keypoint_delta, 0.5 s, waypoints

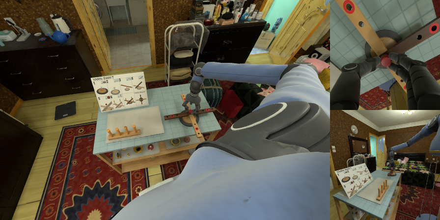R 200 833 627, 1 100 -3, 91 -2 -42, 19, tips 0 -22 176, 15 19 178, -15 20 178. Base. Head -34 52. Camera 940, 0 80 60, 100 0 0

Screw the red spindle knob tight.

R502500500532500508468500492t500514495i500491497m500491497 B500500500 E501500
